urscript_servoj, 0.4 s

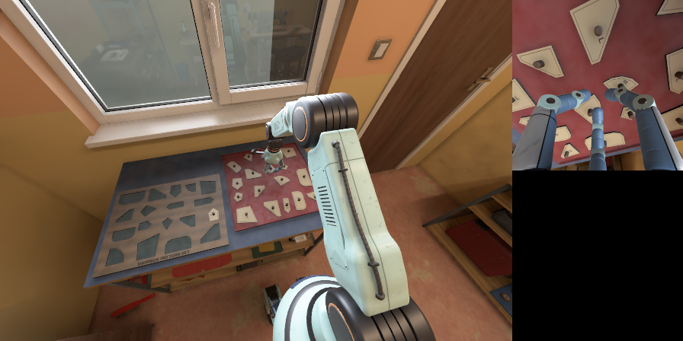R joints 1 47 83 1 43 51, 568 -4 63, 0 1 -100, 62 -78 0, 26, tips 0 -21 146, 18 10 146, -18 11 146. Torso joints 289. Base. Head -13 52. Camera 45 193 754, 61 -14 -78, -22 -98 0
servoj([0.0099, 0.8277, 1.4443, 0.0111, 0.7468, 0.8816])
rq_move(208)
set_thumb([0.000, -0.021, 0.146])
set_index([0.018, 0.010, 0.146])
set_middle([-0.018, 0.011, 0.146])
set_torso([0.289])
set_base([0.000, 0.000, 0.0000])
set_head([-0.2217, 0.8998])

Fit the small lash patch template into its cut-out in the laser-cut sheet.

servoj([0.1307, 0.9394, 1.2207, 0.0180, 0.8487, 0.9224])
rq_move(207)
set_index([0.019, 0.011, 0.146])
set_middle([-0.019, 0.011, 0.146])
set_head([-0.2221, 0.8980])
